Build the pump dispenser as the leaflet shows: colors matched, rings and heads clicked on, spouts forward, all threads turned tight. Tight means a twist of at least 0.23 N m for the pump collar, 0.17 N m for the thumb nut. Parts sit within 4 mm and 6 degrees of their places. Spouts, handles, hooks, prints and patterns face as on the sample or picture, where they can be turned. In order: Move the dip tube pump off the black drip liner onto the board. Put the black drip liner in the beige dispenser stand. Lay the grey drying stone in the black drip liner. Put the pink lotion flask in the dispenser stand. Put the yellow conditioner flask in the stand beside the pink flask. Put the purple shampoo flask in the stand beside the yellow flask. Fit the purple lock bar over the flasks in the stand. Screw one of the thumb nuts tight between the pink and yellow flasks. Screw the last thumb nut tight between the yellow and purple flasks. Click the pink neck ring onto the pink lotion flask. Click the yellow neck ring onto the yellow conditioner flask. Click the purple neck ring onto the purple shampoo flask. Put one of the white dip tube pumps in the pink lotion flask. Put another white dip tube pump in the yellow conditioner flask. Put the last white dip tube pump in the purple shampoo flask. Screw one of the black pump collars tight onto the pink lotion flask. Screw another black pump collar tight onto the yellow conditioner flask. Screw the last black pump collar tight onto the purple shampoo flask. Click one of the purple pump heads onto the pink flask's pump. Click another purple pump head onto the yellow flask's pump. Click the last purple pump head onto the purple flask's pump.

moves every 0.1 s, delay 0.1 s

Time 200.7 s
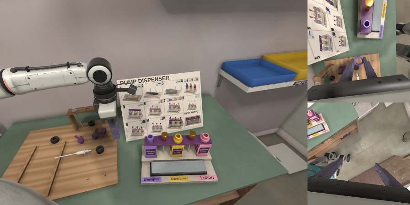C538 R617548236500600500590500456128e611502164 L471602335499600500522500402034e397536314 E526538

L554488490
L553493494
L548498496
L535505499500501499500e532500512
L522509501e518499506
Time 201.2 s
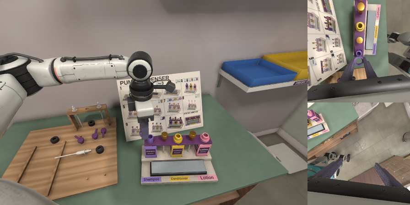C538 R617548236500600500590500456128e611502164 L495601333499600500521500402034e420536326 E526538

L509507501e506500502
hold
L500501500
hold
hold
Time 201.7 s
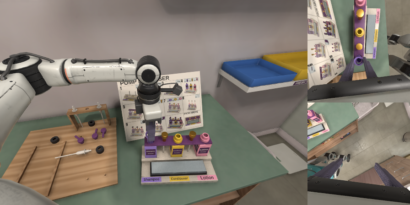C538 R617548236500600500590500456128e611502164 L497602333500600500521500402034e422536327 E526538

L499502500
L499504500
L500505500
L500504500
L500504500
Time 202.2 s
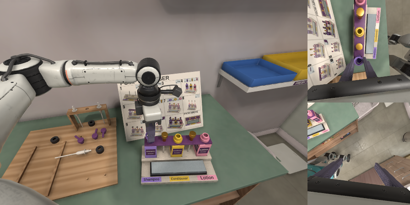C538 R617548236500600500590500456128e611502164 L497604333500600500521500402034e422536327 E526538

L500505500
L500505500
L500505500
L500505500
L500505500
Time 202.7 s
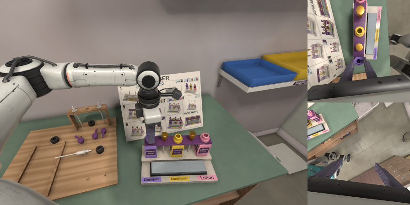C538 R617548236500600500590500456128e611502164 L497607333500600500521500402034e422538327 E526538

L500504500
L500504500
L500505500
L500505500
hold
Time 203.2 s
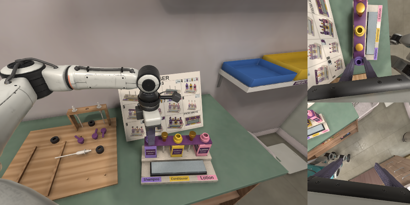C538 R617548236500600500590500456128e611502164 L497609333500600500521500402034e422539327 E526538

L500501500
hold
hold
L500500500500500500510
L500500500500500500507
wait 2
L500497500
